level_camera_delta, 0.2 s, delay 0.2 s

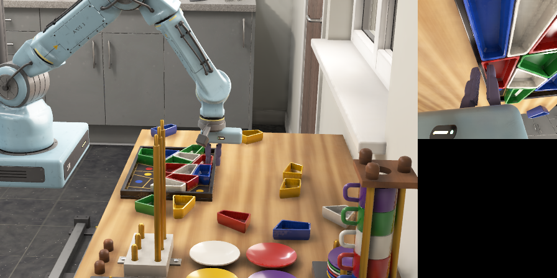R 11 640 1685, -2 100 0, -100 -2 3, 13. Base. Camera 678, 0 33 95, 100 -1 0

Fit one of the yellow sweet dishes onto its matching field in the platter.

R504478511500504500500
